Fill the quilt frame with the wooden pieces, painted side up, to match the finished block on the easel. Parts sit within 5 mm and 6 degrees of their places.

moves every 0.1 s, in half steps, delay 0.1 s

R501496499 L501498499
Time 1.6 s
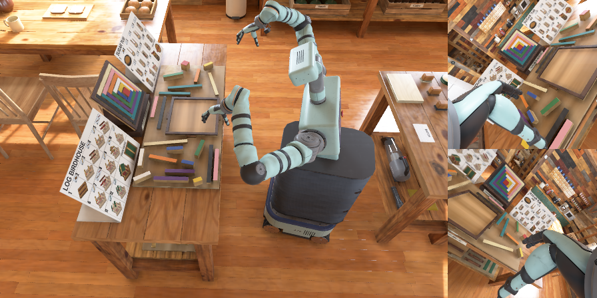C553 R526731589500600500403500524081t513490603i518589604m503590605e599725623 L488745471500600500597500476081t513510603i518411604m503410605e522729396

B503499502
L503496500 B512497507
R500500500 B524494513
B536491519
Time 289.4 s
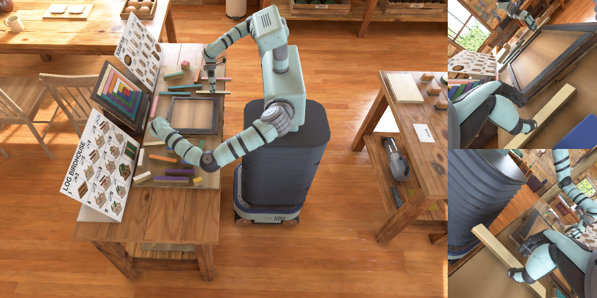C553 R480800581500600500498500400033t513517604i518562605m504563605e536739644 L425797491500600499508499400034t512484604i518438605m504437606e483754425

L495506493
hold
hold
hold
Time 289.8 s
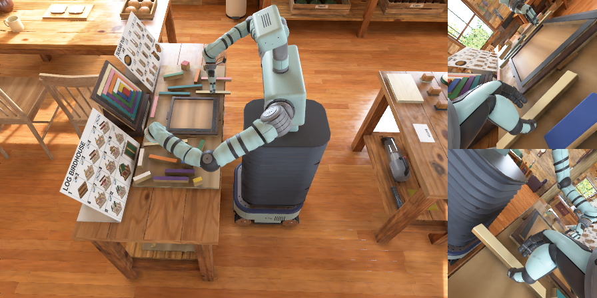C553 R480800581500600500498500400033t513517604i518562605m504563605e536739644 L422800489499600500510500400034t512484604i518438605m504437606e483755426

hold
hold
L503496497
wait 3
L503512500t501494500i500505500m500506499
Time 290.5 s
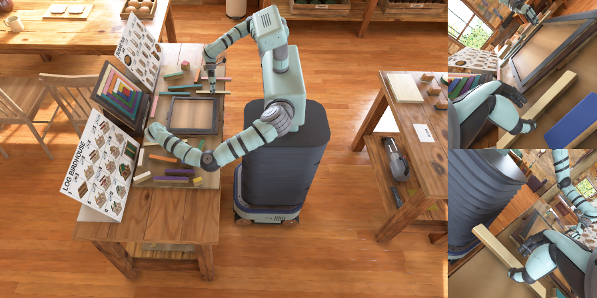C553 R480800581500600500498500400033t513517604i518562605m504563605e536739644 L422800489499600500510500400034t512484604i518438605m504437606e483755426

L503526500
L503518500501498499500i500505500m500506500
L503504500t500496500i500505500m500505500
Lt500496500i500505500m500505500
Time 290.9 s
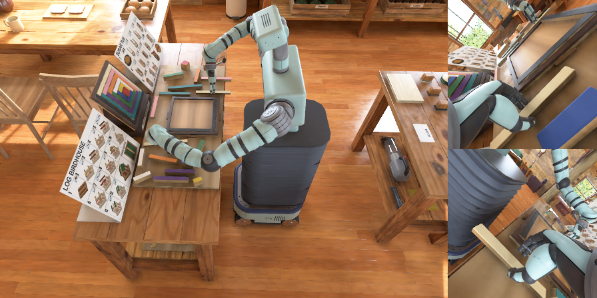C553 R480800581500600500498500400033t513517604i518562605m504563605e536739644 L422804489500600500511500401024t513479604i518442605m504443605e484757427

Lt500496500i500505500m500505500
Lt500496500i500505500m500505500
Lt500501500i500506500m499500500
Lt500494499i500504499m500502499
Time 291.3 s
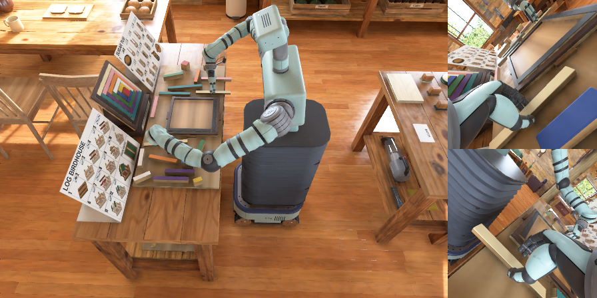C553 R480800581500600500498500400033t513517604i518562605m504563605e536739644 L422804489500600500511500401017t513477605i518447606m504447606e484757427

Lt501486496i499507497m500504498
L503496497t502480493i499509495m500506497
L503490497i499510496
L501478499t502482494i499512496m500507498
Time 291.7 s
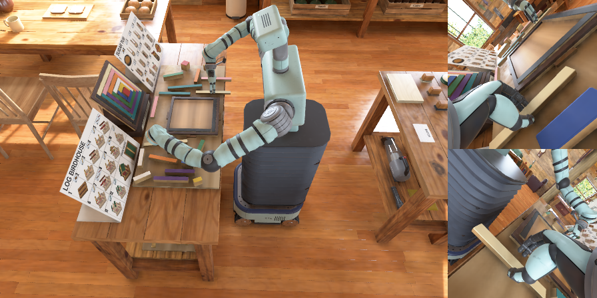C553 R480800581500600500498500400033t513517604i518562605m504563605e536739644 L422804489500600500511500401015t513475604i518448605m503448605e484757427

L503464503500498500500
L505436521500484500500
L506420541500466500500
L510446563500446500500
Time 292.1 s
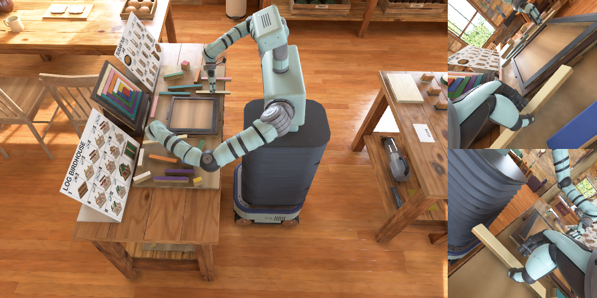C553 R480800581500600500498500400033t513517604i518562605m504563605e536739644 L422796491500600500516500401014t513475604i517448605m503448606e483753425

L514478580500432500500
L514494589501428501500e485500540
L513498590501426501500e482508562
L514496591501424501500
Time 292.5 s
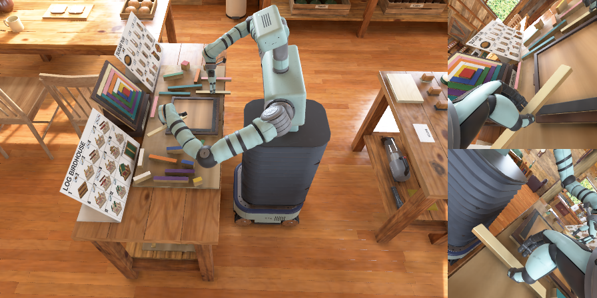C553 R480800581500600500498500400033t513517604i518562605m504563605e536739644 L425789507500600499560499420014t513475604i517448605m503448606e480749429

L514500591500424503500t500483494i500512496
L513508590499426501500
L513518587499428501500
L512526570500442503500
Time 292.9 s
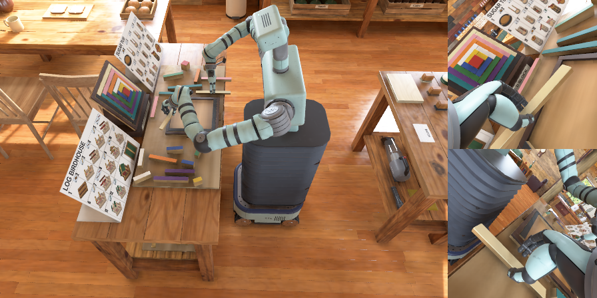C553 R480800581500600500498500400033t513517604i518562605m504563605e536739644 L427790528501600500594499465014t513475604i517448605m503448606e476750450

L509528546500460503500
L507518522499478501500
hold
hold
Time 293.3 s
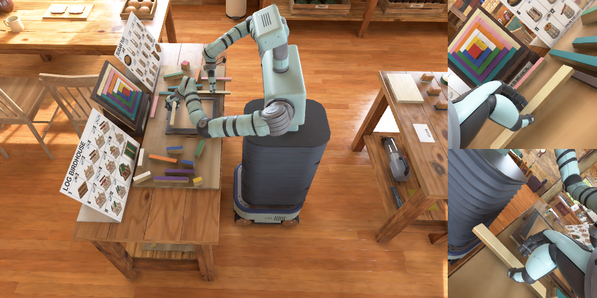C553 R480800581500600500498500400033t513517604i518562605m504563605e536739644 L428795539500600500600500497014t513475604i517448605m503448606e478752467

hold
hold
hold
R503512497t500504500i500496500m500495500 L503512497502502504500
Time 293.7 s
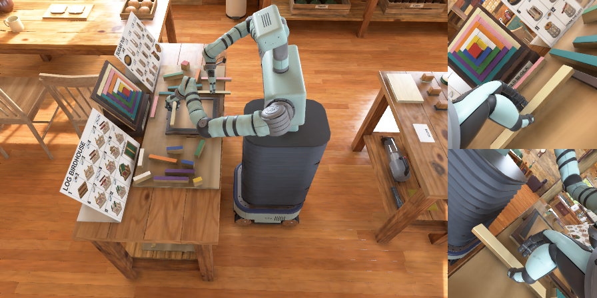C553 R480800581500600500498500400033t513517604i518562605m504563605e536739644 L429796539500600500600500497014t513475604i517448605m503448606e479752468

R503526494501500501500 L503524494503504506500
R501518496 L502516491502504504500
Rt500503500i500496500m500495500 L501504490500502503500
R503498497t500503500i500496500m500495500 L500502494498500509500
